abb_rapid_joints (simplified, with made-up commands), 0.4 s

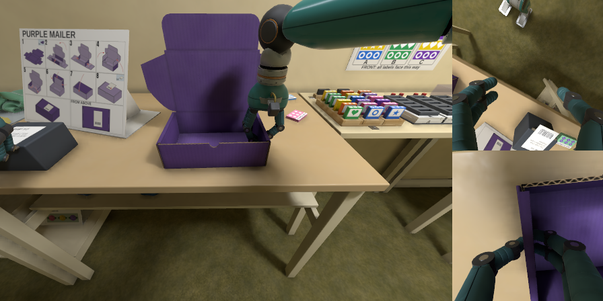R joints 77 28 -68 60 74 -81 -43, 560 -94 795, 1 0 -100, 0 100 0, 3, tips 0 -7 144, 12 12 145, -12 13 145. L joints 49 89 -41 130 89 -86 -6, 328 326 924, -2 1 -100, -50 86 2, 90, tips 0 54 146, 12 -53 146, -12 -54 146. Torso joints 477. Base. Head 0 38. Camera 194 0 1042, 79 0 -62, 0 -100 0
T_ROB_R: MoveAbsJ [77.2,27.8,-67.8,60.1,73.7,-81.0,-43.1], v10, fine, tool0;
T_ROB_R: g_MoveTo 3.2;
T_ROB_R: Set_thumb [0.0,-7.4,143.6];
T_ROB_R: Set_index [11.5,12.4,145.2];
T_ROB_R: Set_middle [-11.5,13.3,144.9];
T_ROB_L: MoveAbsJ [48.6,88.8,-41.4,129.7,89.3,-86.1,-5.9], v10, fine, tool0;
T_ROB_L: g_MoveTo 90.4;
T_ROB_L: Set_thumb [0.0,54.1,145.6];
T_ROB_L: Set_index [11.5,-53.3,146.3];
T_ROB_L: Set_middle [-11.5,-53.6,146.2];
Set_torso [476.7];
Set_base [0.0,0.0,0.0];
Set_head [0.0,38.1];

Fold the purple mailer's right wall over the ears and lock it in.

T_ROB_R: MoveAbsJ [77.3,27.8,-67.8,60.0,73.7,-81.2,-43.1], v10, fine, tool0;
T_ROB_R: g_MoveTo 7.1;
T_ROB_R: Set_thumb [0.0,-10.2,144.1];
T_ROB_R: Set_index [11.5,14.9,145.6];
T_ROB_R: Set_middle [-11.5,15.9,145.2];
T_ROB_L: MoveAbsJ [48.7,88.8,-41.4,129.7,89.4,-86.2,-5.9], v10, fine, tool0;
T_ROB_L: g_MoveTo 90.6;
T_ROB_L: Set_thumb [0.0,54.5,145.5];
T_ROB_L: Set_index [11.5,-53.4,146.4];
T_ROB_L: Set_middle [-11.5,-53.7,146.3];
